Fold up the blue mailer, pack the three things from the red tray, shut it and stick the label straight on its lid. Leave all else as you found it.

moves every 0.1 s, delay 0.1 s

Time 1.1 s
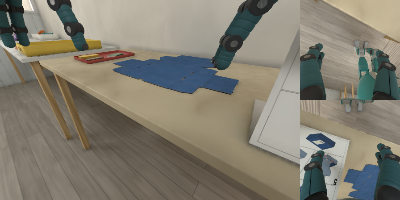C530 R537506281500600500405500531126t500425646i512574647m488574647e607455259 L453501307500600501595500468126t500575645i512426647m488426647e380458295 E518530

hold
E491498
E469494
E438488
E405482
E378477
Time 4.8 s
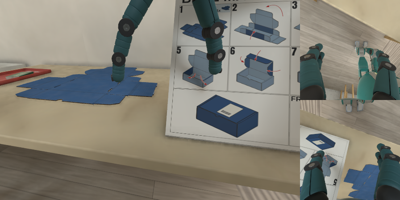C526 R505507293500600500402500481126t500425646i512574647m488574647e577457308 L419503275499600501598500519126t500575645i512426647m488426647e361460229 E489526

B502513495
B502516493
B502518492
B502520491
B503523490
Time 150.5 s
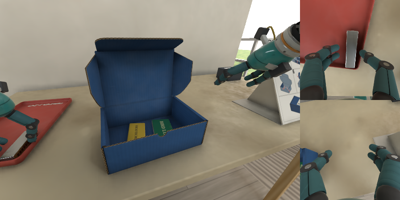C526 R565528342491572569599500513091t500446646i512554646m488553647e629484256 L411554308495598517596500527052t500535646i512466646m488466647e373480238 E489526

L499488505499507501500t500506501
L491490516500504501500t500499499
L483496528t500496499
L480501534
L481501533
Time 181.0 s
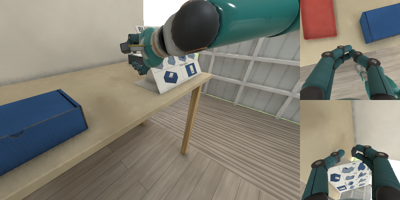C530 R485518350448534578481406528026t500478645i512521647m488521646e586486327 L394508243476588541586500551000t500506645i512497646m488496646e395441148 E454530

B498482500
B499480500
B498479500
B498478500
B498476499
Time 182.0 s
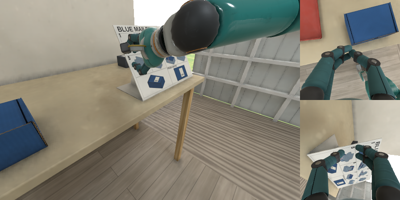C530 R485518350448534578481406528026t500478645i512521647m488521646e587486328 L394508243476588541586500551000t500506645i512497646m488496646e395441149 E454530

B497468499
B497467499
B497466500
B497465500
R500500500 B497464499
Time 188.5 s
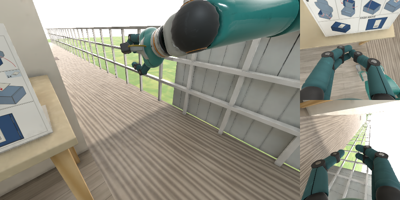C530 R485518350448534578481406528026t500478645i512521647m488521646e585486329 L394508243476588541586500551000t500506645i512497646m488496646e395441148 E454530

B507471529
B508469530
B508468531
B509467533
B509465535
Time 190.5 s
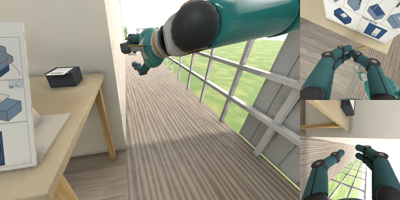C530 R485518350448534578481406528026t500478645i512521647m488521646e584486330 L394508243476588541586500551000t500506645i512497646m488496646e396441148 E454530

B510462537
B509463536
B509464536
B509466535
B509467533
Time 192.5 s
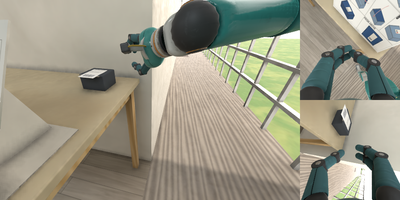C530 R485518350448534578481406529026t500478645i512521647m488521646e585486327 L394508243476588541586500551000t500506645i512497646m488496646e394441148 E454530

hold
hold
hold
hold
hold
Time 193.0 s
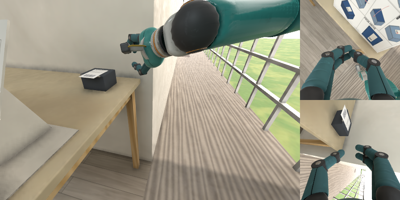C530 R485518350448534578481406528026t500478645i512521647m488521646e585486327 L394508243476588541586500551000t500506645i512497646m488496646e394441148 E454530

hold
R481509505499504503500
R462518510498508505500
R453523511498510506500
R453522511499510507500e445538495
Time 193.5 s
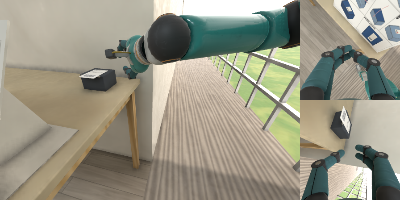C530 R472524354454533582490406532026t500478645i512521647m488521646e571501326 L394508243476588541586500551000t500506645i512497646m488496646e394441148 E454530

R455521510499510507500e446530492
R455520511498510506500e446525489
R455521511498510506500e446521485
R458521511498509506500e451515484
R474512506499505504500
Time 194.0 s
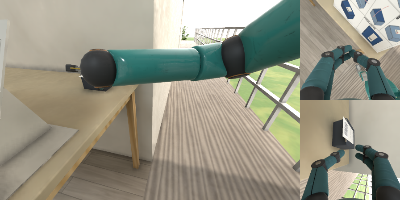C530 R448536360466531589507407535026t500478645i512521647m488521646e542513320 L394508243476588541586500551000t500506645i512497646m488496646e394441148 E454530

R491505502
hold
hold
hold
hold
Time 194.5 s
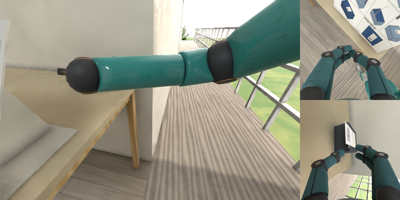C530 R446537361467530589509407535026t500478645i512521647m488521646e539514319 L394508243476588541586500551000t500506645i512497646m488496646e394441148 E454530

R492506507501506498500
R483512513502512496500
R479512514502511495500
R481507514501508496500
R484503514500505498500
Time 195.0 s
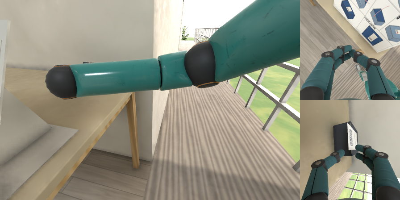C530 R439541367482530594508405531026t500478645i512521647m488521646e523514314 L394508243476588541586500551000t500506645i512497646m488496646e394441148 E454530

R486502514500503499500
R485502514501503499500
R486501514
R491500508500501500500
R498500503
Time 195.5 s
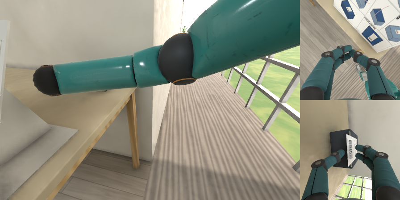C530 R432542374487529595508405530026t500478645i512521647m488521646e512510310 L394508243476588541586500551000t500506645i512497646m488496646e394441148 E454530

hold
hold
Rt500504500i500495499m500497500
Rm500496500
Rt500504500i500495500m500496500
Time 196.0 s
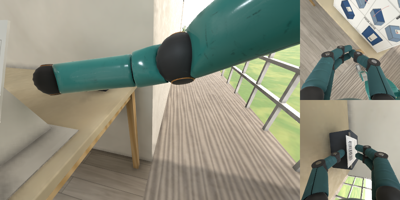C530 R432542374487529595508405530021t500481645i512518646m488519646e512510310 L394508243476588541586500551000t500506645i512497646m488496646e394441148 E454530

Rt500504500i500496500m500496500
Rt500504500i500496500m500496500
Rt500504500i500495500m500496500
Rt500504500i500496500m500496500
Rt500504500i500496500m500496500
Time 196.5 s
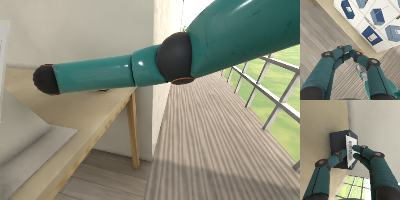C530 R432542374487529595508405530010t500486645i512512646m488514646e512510310 L394508243476588541586500551000t500506645i512497646m488496646e394441148 E454530

Rt500504500i500495500m500496500
Rt500504500i500495500m500496500
Rt500504500i500495500m500496500
Rt500504500i500496500m500496500
Rt500504500i500497500m500495500
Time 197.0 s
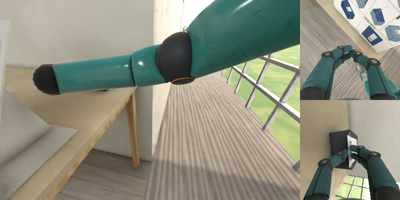C530 R432542374487529595508405530000t500491645i512507647m488509647e512510310 L394508243476588541586500551000t500506645i512497646m488496646e394441148 E454530

Rt500503499i500497499m500498499
Rt500508496i500493497m500494497
Rt500513492i500489494m500490494
Rt500514492i500489494m500489494
Rt500514493i500488494m500488495
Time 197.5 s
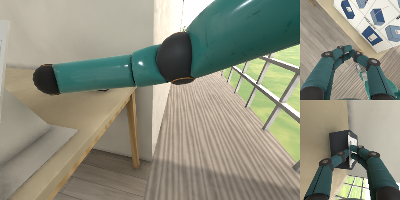C530 R432542374487529595508405530000t500493645i512506646m488508646e512510310 L394508243476588541586500551000t500506645i512497646m488496646e394441148 E454530

R499499499m500489496
R499498499
R499497499
R499495498
R499493497i500488495e501496504
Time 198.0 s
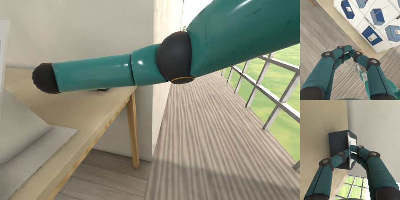C530 R432541374487529595508405530000t500494645i512506646m488507646e512510310 L394508243476588541586500551000t500506645i512497646m488496646e394441148 E454530

R500490496
R505482494500498500500
R512475494500497501500
R523472495500493503500
R532472495499489504500
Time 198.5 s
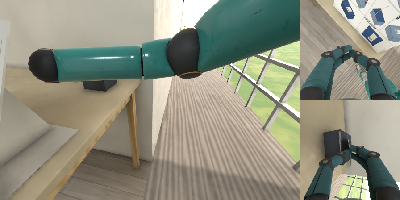C530 R437530371481529594508405531000t500494645i512505646m488507646e522509317 L394508243476588541586500551000t500506645i512497646m488496646e394441148 E454530

R536472492500487503500e559494526
R535471487501485502500e559488522
R530475482501484501500e555487517
R524478478502483499500e548485512
R518483475503483497500e541484509
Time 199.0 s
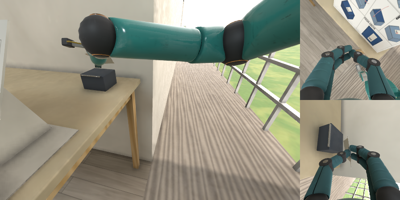C530 R453516362455527585502405532000t500494645i512505646m488507646e552504327 L394508243476588541586500551000t500506645i512497646m488496646e394441148 E454530

R515483473503483497500e536482507
R513486472503484496500e533481505
R512487472504484496500e531479504
R512486472504483496500
R512489472503483496500
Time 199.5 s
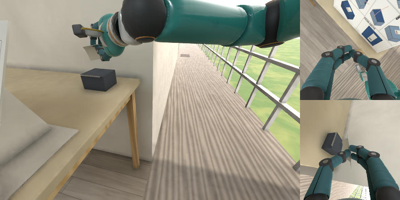C530 R460508347432526569486404523000t500494645i512505646m488507646e570493330 L394508243476588541586500551000t500506645i512497646m488496646e394441148 E454530

R511486473503484496500
R511487474503485496500
R507492484502490498500
R502498495
R500500500500499500500
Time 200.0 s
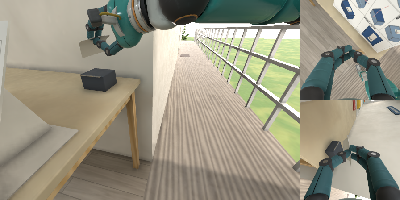C530 R464504336421528554477404516000t500494645i512505646m488507646e580484330 L394508243476588541586500551000t500506645i512497646m488496646e394441148 E454530

hold
hold
E502500
E518498
E546494
E581490
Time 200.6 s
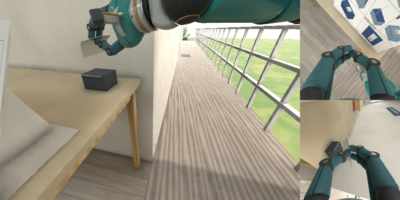C530 R468504337423528557478404516000t500494645i512505646m488507646e584483326 L394508247478588542588500548000t500506645i512497646m488496646e391441152 E456530

E610487
E628485
E630484
E615486
E586489
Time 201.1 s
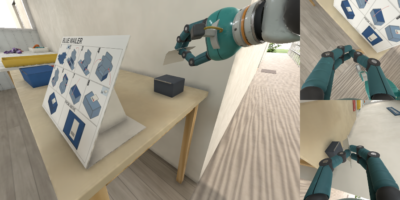C526 R535505334468528591491404526000t500494645i512505646m488507646e625485260 L424510300505588547600500490000t500506645i512497646m488496646e368443223 E490526

E551494
hold
hold
hold
hold
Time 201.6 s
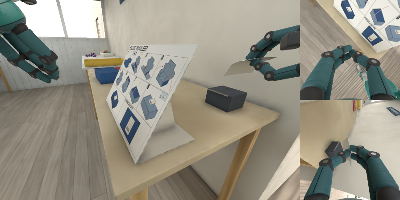C524 R560506322490528596497404527000t500494644i512505646m488507646e630486228 L444511315516588544594500467000t500506645i512497646m488496646e371444253 E504524

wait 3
B500502499
B499504497
B498506495
R499499500 B498508493
Rt500512494i500488494m500489494 B497510491
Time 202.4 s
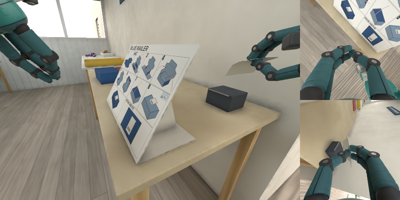C524 R560506321490528596497404527000t500494645i512505646m488507646e629486228 L444511315516588544594500467000t500506645i512497646m488496646e371444254 E504524

B496512489
B496514487
B496516485
B495518483
B494520481
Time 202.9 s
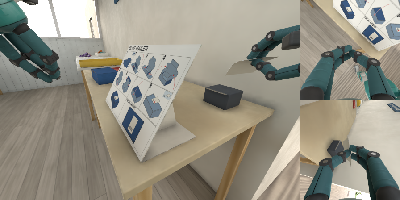C524 R560506322490527596497404527000t500494645i512505646m488507646e629486227 L444511315516588544594500467000t500506645i512497646m488496646e370444254 E504524

B494522480
B494524478
B493526477
B493528475
B493529474
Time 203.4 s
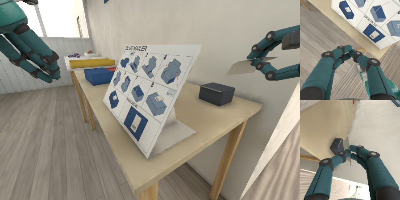C524 R560506322490528596497404527000t500494645i512505646m488507646e628486227 L444511315516588544594500467000t500506645i512497646m488496646e370444254 E504524

B492530473
B491532471
B491533470
B491534469
B491536467
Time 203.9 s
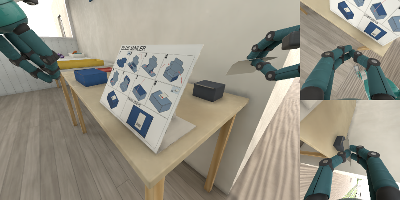C524 R560506322490527596497404527000t500494645i512505646m488507646e628486226 L444511315516588544594500467000t500506645i512497646m488496646e370444255 E504524

B491537466
B491538466
B490539465
B490539465
B490540464
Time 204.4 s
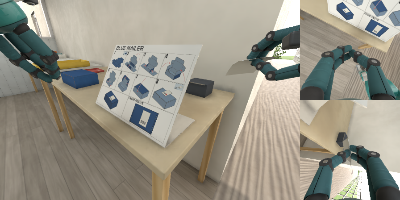C524 R560506322490528596497404527000t500494645i512505646m488507646e628486226 L444511315516588544594500467000t500506645i512497646m488496646e369444255 E504524

B490540464
B490540463
B489541463
B489541463
B490541463
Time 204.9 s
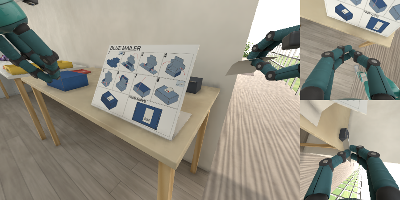C524 R560506322490528596497404527000t500494645i512505646m488507646e628486226 L444511315516588544594500467000t500506645i512497646m488496646e369444255 E504524

B490542462
B490541463
B489541463
B490539464
B490539464
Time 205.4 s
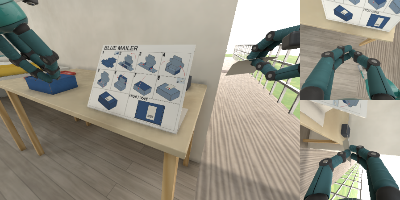C524 R560506322490528596497404527000t500494645i512505646m488507646e628486226 L444511315516588544594500467000t500506645i512497646m488496646e370444255 E504524

B490539465
B490538466
B491537467
Rt500511495i500487494m500490496 B491536468
B491535468
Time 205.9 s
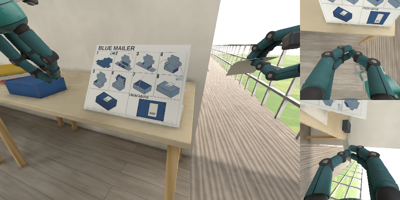C524 R560506322490527596497404527000t500494645i512505646m488507646e628486226 L444511315516588544594500467000t500506645i512497646m488496646e370444255 E504524

B491534469
B491533470
B492531472
B492529474
B493528475
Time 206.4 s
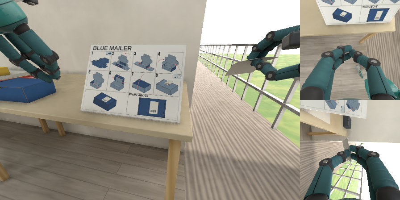C524 R560506322490527596497404527000t500494645i512505646m488507646e628486227 L444511315516588544594500467000t500506645i512497646m488496646e370444255 E504524

B493526476
B493524478
B494522480
B495521481
B495519483
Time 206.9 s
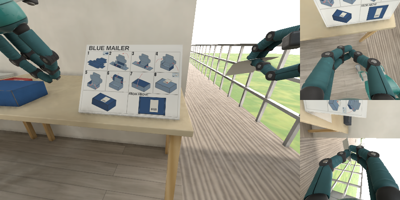C524 R560506322490527596497404527000t500493645i512505646m488507646e629486227 L444511315516588544594500467000t500506645i512497646m488496646e370444254 E504524

B495517485
B496514487
B497512488
B497511490
B497509492
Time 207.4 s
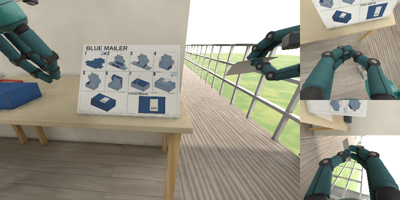C524 R560506322490527596497404527000t500493645i512505646m488507646e629486228 L444511315516588544594500467000t500506645i512497646m488496646e370444254 E504524

B498506495
B499504497
hold
hold
B500502500
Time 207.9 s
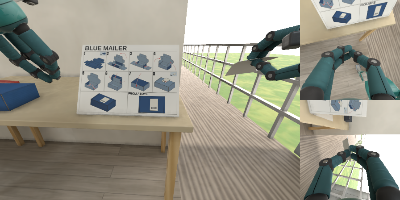C524 R560506322490528596497404527000t500493645i512505646m488507646e630486228 L444511315516588544594500467000t500506645i512497646m488496646e371444253 E504524

B500505500
B500508500
B500509500
B501511500
B501513500
